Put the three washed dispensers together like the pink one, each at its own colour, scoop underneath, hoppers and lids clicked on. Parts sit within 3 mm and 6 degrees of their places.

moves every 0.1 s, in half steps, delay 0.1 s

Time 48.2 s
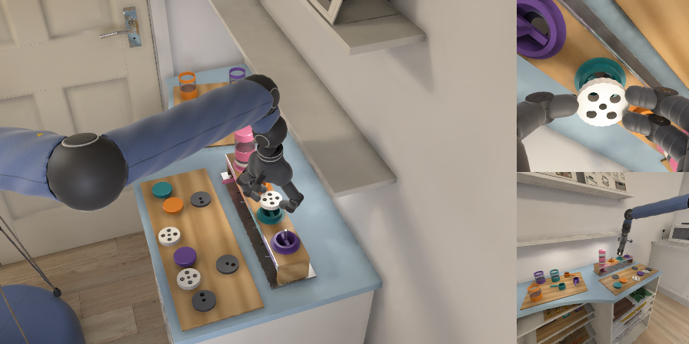C542 R507758508502598517415493551046t500463661i515532660m485532660e432648415

R498518500
R498520500e507508509
R496518500
R496512502
R496510500
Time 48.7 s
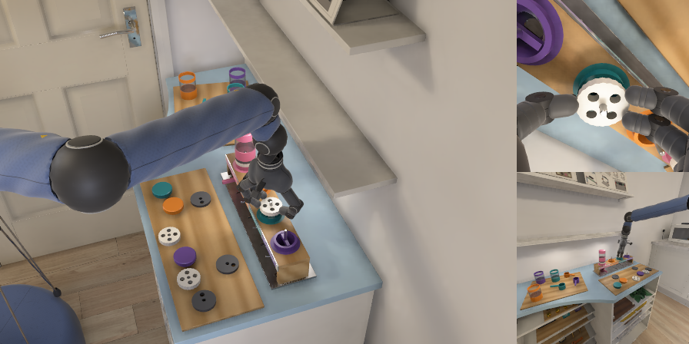C542 R507763508502598517415493552046t500463661i515532660m485532660e432649416

R498506500
Rt500511497i500489496m500489495
hold
hold
R496498500t500506499i500495498m500494498
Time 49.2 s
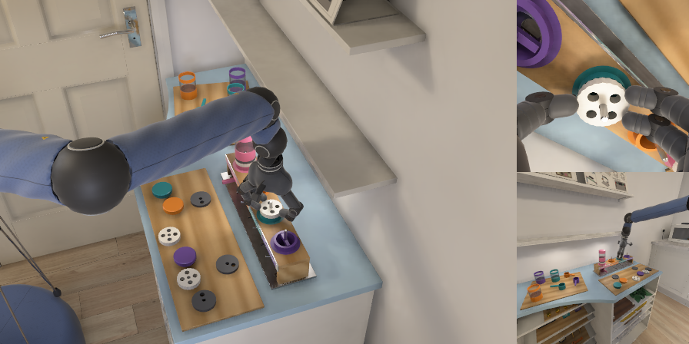C542 R507765508502598517415493552046t500463661i515531660m485532660e432651416

Rt500500499i500500501m500500501
Rt500498502i500502500m500502500
R498494502t500498504i500503500m500503500
R496474500t500496507i500504501m500505502
R490452499500498500500t500493510i500510512m500510512
R463440489498494500500t500490512i500510516m500509516
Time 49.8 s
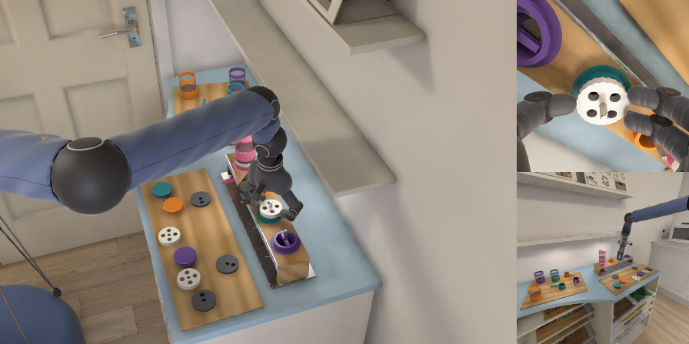C542 R507763508502598517415493552052t500460665i515535661m485535661e432650416

R438444477496490498500t500494508i500506512m500506512e473480460
R420474459496488498500i500505507m500505507e463490443
R415506445496486500500t500498502
R417528439494484501500t500500499m500502501
R421534438494482500500
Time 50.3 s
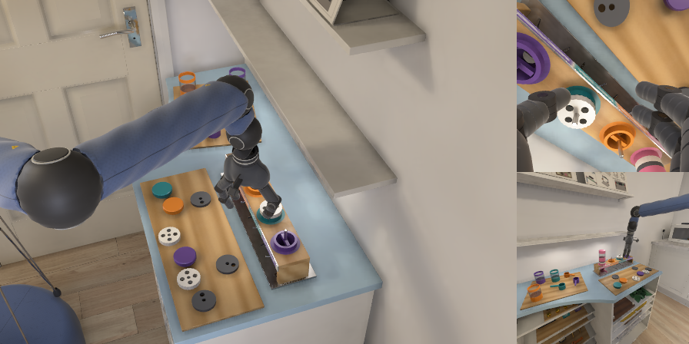C542 R492755499502599515410495544074t500450677i515547678m485547678e423647402

R423536438494482500500t500501499
R423538438494484500500e459532441
R423540438494484500500e457530443
R425540438494484500500e455532444
R427540440496486500500e451536444
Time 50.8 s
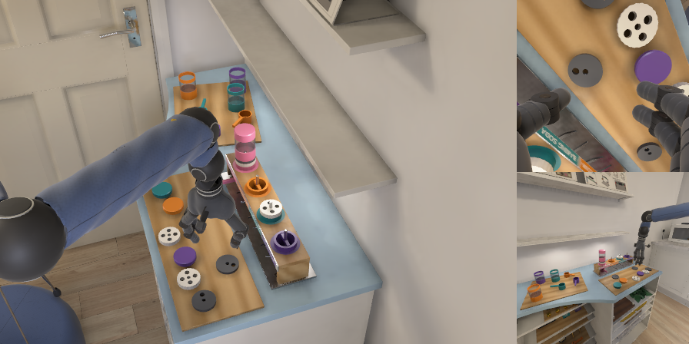C542 R471766482501599510404498530074t500451676i515548678m485547678e412655385

R433538445496488500500
R448528458496492500500
R463518471498494500500
R481508488
R492500497
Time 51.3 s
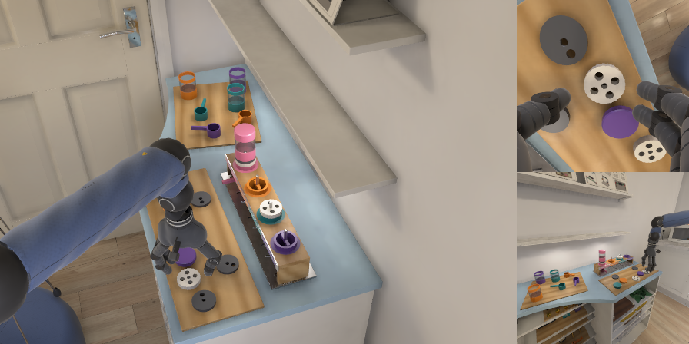C542 R456775469501600508402499520074t500451676i515548678m485547678e401664373

hold
hold
R500520500498500502500t500505494i500496496m500496495
R502542502t500506493i500495495m500495494
R502546504t500506493i500494493m500495493
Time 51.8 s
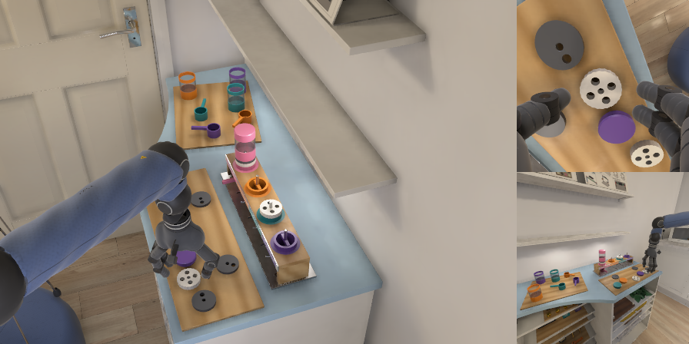C542 R456777468500600507402499520072t500452675i515547678m485546677e401664373

R500534502t500505492i500496492m500496492e504522500
R496518500t500504493i500496492m500496492
R496512500i500495493m500496493
R496510502i500495492m500495493
R496510502t500502499i500495495m500495496
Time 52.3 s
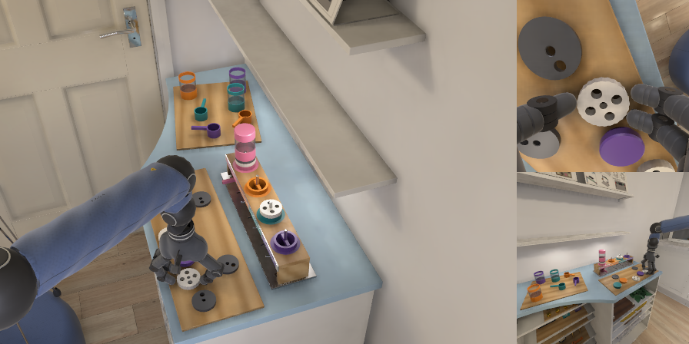C542 R456785468500600506402498520055t500460663i515538666m485537665e403667375

R494512502t500502498i500496497m500495498
R494512500t500502501i500495499m500496499
Rt500502504i500499500m500500499
Rt500507503i500496499m500497499
R492506501t500512501i500494498m500494498
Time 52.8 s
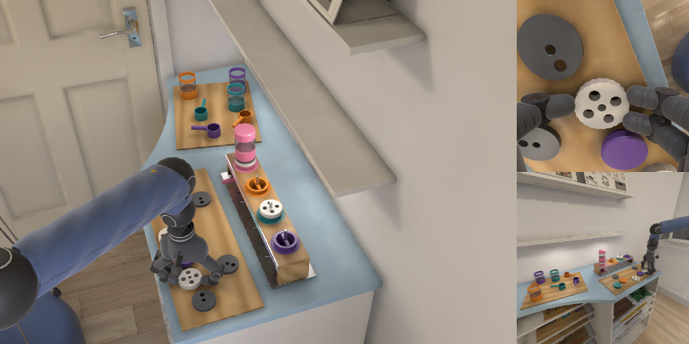C542 R457786469501600506402500520050t500460660i515533661m485533660e404667375

R492506501t500513499i500492497m500492497
R492504501t500513498i500489496m500490497
R492500499t500514494
R492486499
R498468502500502502500
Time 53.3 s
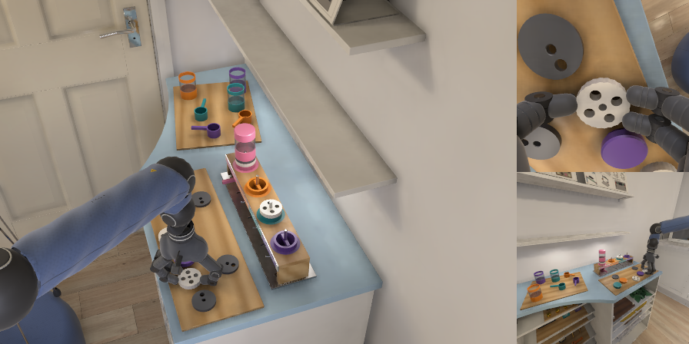C542 R457786469501600506402499520048t500462662i515533660m485532660e403667375

R523446510500504502500m500490497
R546434520500504502500
R564430527500506500500e533464537
R575430530500508500500e540458547
R579432530498508500500e540452549
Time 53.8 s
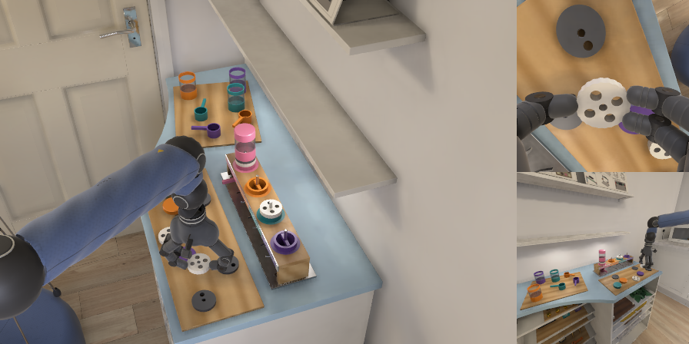C542 R465773472500600507403498523047t500463661i515533660m485532660e407662379

R579434532498508500500e543452555
R581436533500508498500e541458557
R583440533500508498500
R585450533500508498500
R589460535498508498500
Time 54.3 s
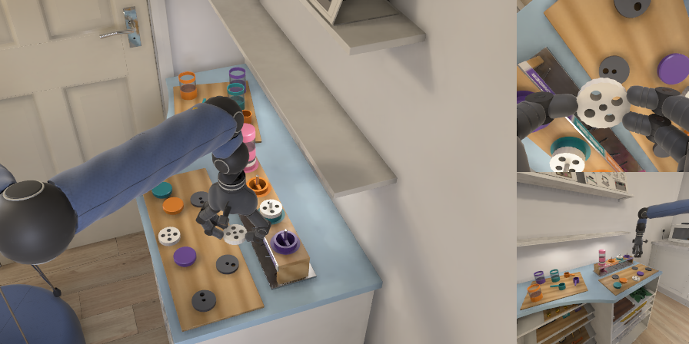C542 R488757480500600507405498530047t500463661i515533660m485532660e418650394

R591476535498508498500e547478576
R585492533500508498500e544486575
R564506523
R541512515
R519508506
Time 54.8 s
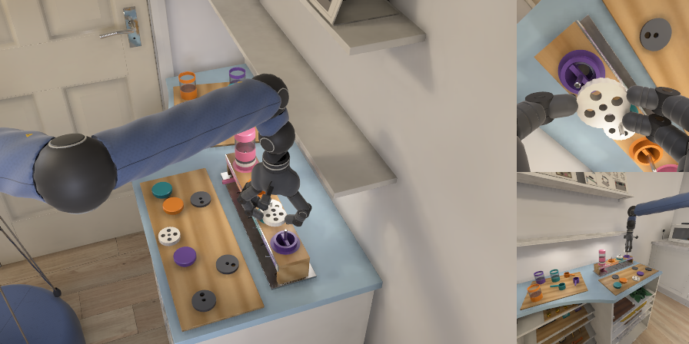C542 R510753489499600507407497536047t500463661i515533660m485532660e429645412

hold
R496496500500502498500
hold
hold
hold
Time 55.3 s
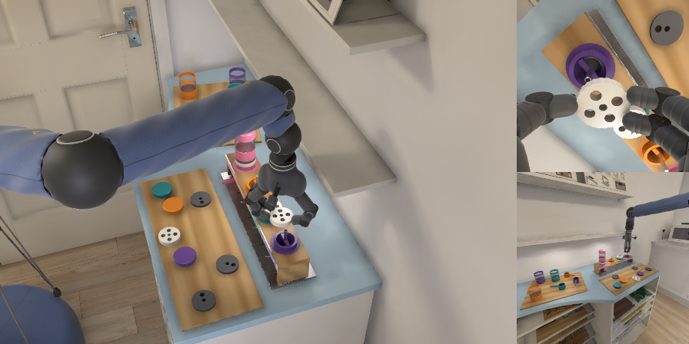C542 R513754490501600507407498537047t500463661i515533660m485532660e431646414

hold
hold
R496496500
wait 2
R498496500
hold
R500498496
R501498488504500500500
R504498480506500500500
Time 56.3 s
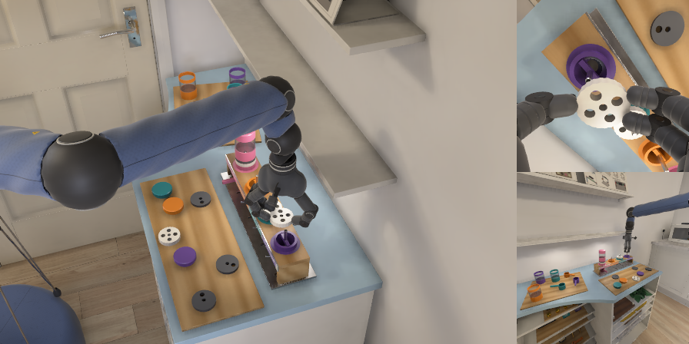C542 R513754489501600507407498537047t500463661i515533660m485532660e430646414

R508500473506500499500
R508504479506500499500
R505508486
R501508494
R498508498
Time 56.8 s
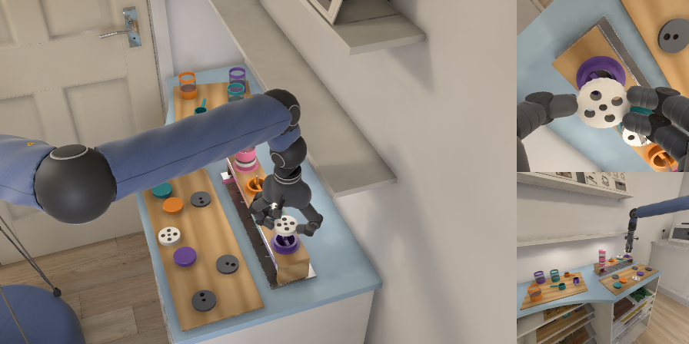C542 R516756483501599512407496537047t500463661i515533660m485532660e428649409

R496508500
R496508500
R496510500
R496516500
R498518502
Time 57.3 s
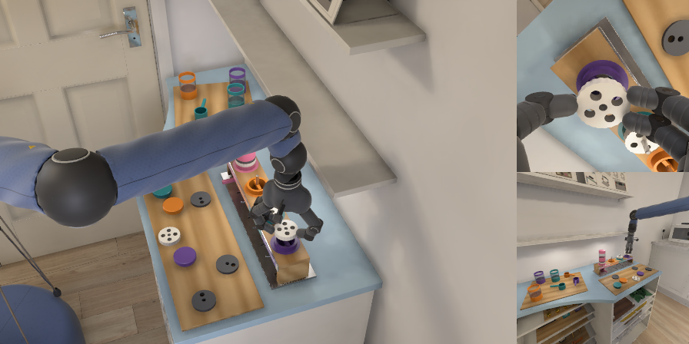C542 R516759483501599511407496537047t500463661i515533660m485532660e429650409

R498518502e507508509
R498516502e507506509
R496512500
R496506500
hold
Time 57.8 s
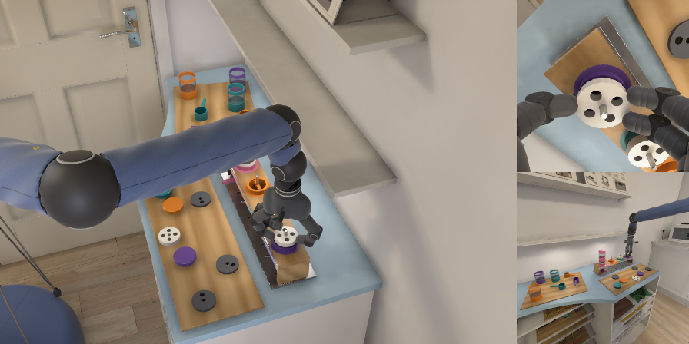C542 R516765483501599511407496537047t500463661i515533660m485532660e429652410

R498498500
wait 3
R496498502t500507498i500495499m500495499
Rt500500501i500499500m500499500
Rt500498502i500501500m500501500
R498492500t500498504i500503502m500503501
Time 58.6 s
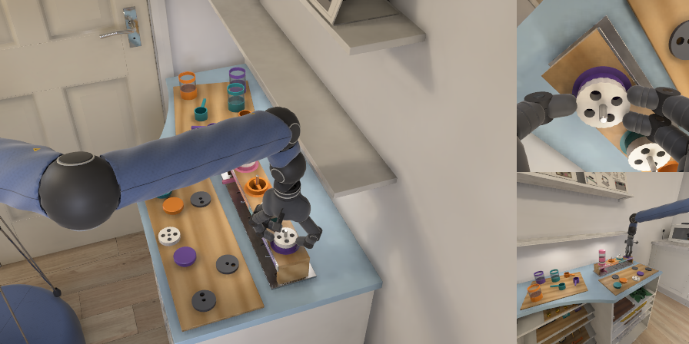C542 R516766483501599512407496537049t500461662i515534661m485533660e429652410

R496472500t500496506i500504504m500504503
R490448499t500493510i500509513m500510513
R469424493t500491512i500511516m500512517
R445416491498500500500t500494508
R418446499e471484462
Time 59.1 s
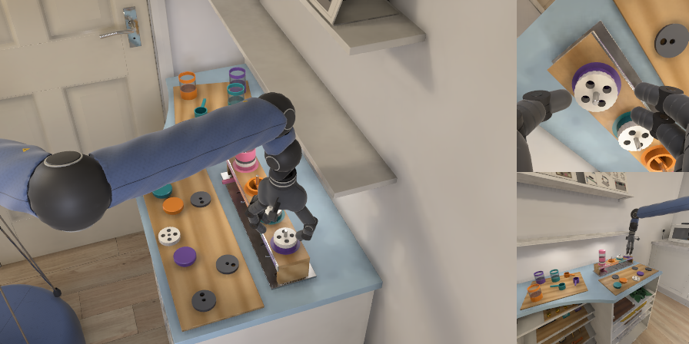C542 R512754482501599512407497537072t500452675i515546676m485546675e427649406

R399488514i500500501m500500501e473500462
R392518525498500502500e479512468
R392530531t500501500
R393536535498498502500
R393540535
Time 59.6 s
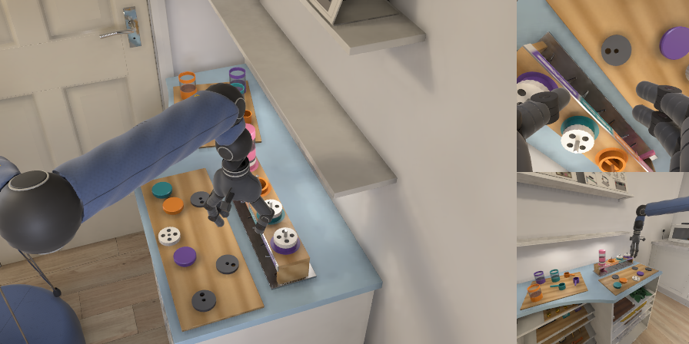C542 R486754487502600510407498537074t500451677i515547678m485547678e419649395

R397540535498500504500
R399542535498500502500
R399544537498500502500e504512502
R399544537498500502500
R403542536
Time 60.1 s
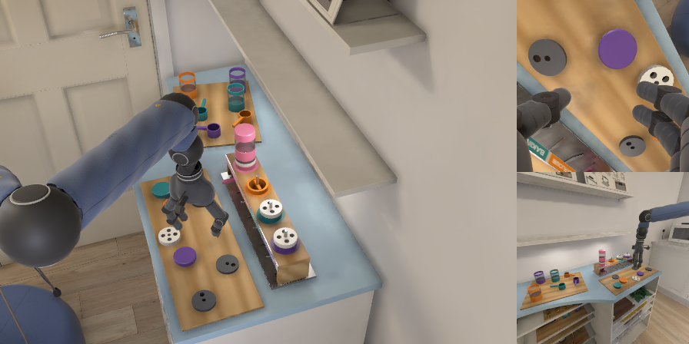C542 R459766496502600507407499537073t500451677i515547678m485547678e418654393

R410542532
R430532524500500502500
R449522518
R473510510e502502504
hold
